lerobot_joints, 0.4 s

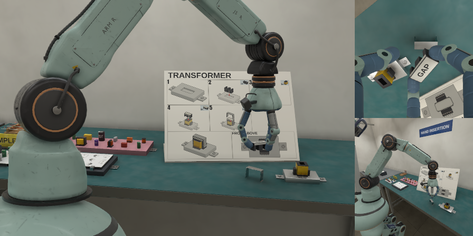R joints 56 28 93 5 54 -85, 264 -445 110, -7 -3 -100, 90 44 -8, 45, tips 0 -29 147, 27 15 147, -27 15 147. Torso joints 208. Base. Camera -743 -314 412, 97 9 -23, 10 -100 1
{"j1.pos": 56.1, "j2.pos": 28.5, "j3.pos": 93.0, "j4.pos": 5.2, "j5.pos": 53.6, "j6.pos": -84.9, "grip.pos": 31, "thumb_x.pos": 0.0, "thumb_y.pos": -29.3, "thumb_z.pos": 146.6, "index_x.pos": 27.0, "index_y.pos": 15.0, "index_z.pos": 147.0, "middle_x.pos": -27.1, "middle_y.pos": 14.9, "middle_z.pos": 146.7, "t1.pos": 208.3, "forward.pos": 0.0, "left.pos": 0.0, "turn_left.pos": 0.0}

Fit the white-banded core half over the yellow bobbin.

{"j1.pos": 58.9, "j2.pos": 43.0, "j3.pos": 67.4, "j4.pos": 3.3, "j5.pos": 67.0, "j6.pos": -63.6, "grip.pos": 21, "thumb_x.pos": 0.0, "thumb_y.pos": -29.0, "thumb_z.pos": 146.3, "index_x.pos": 18.0, "index_y.pos": 12.9, "index_z.pos": 144.0, "middle_x.pos": -18.0, "middle_y.pos": 13.0, "middle_z.pos": 144.7, "t1.pos": 208.3, "forward.pos": 0.0, "left.pos": 0.0, "turn_left.pos": 0.0}
